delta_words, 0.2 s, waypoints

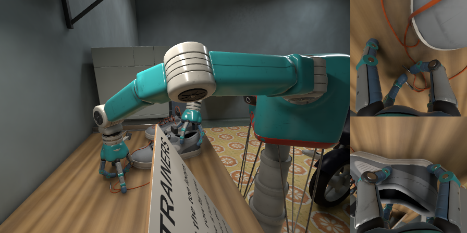R 42 306 628, -20 92 -34, 89 3 -46, 84, tips 0 -51 123, 55 0 123, 0 46 123, -58 0 124. L -201 357 482, -1 100 0, 87 1 49, 12, tips 0 13 111, 79 0 120, 0 -12 111, -83 0 119. Base. Camera 364, -1 30 95, 100 3 0

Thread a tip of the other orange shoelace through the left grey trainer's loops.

R down 3 tipnear 1 close 15t501533493i451498488m512457485r535498497 L down 2 tipaway 0 open 3t500500500i515500490m500499500r490500492 B500500500
